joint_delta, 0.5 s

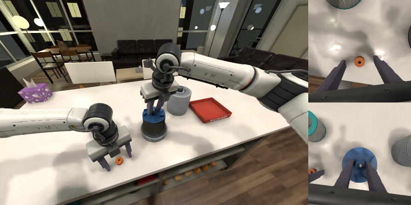R joints 93 24 -79 98 -99 90 50, 506 -37 151, 28 13 -95, 40 -92 -1, 36. L joints 89 38 -97 121 -95 84 114, 358 122 15, 0 1 -100, 50 -87 -1, 81. Torso joints 372. Base. Head -5 38. Camera 156 -8 473, 78 -7 -62, -9 -100 0

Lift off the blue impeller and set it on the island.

R497501499500498498499500 L500500500500500500500547
